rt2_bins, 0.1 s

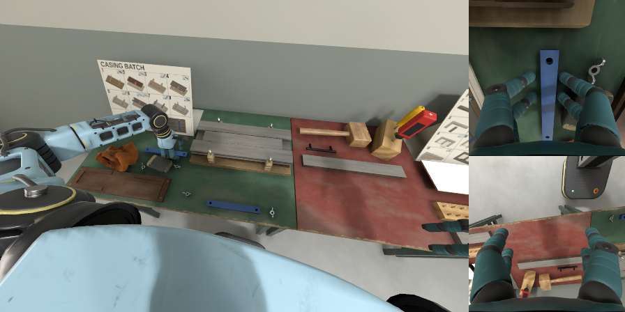R 245 -402 291, 0 0 -100, 0 100 0, 112, tips 19 -66 131, 19 66 131, -19 66 131, -19 -66 131. L 424 391 16, 0 0 -100, -99 -13 0, 34, tips 18 25 131, 19 -25 131, -19 -25 131, -19 25 131. Base. Head 16 58. Camera 118 19 619, 51 15 -85, 27 -96 0

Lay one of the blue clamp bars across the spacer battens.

0 128 128 128 128 128 128 0 128 128 128 128 128 128 128 128 128 128 128 128 128 128 128 128 128 128 193 128 130 128 128 125 128 128 126 128 128 131 128 128 128 128 128 128
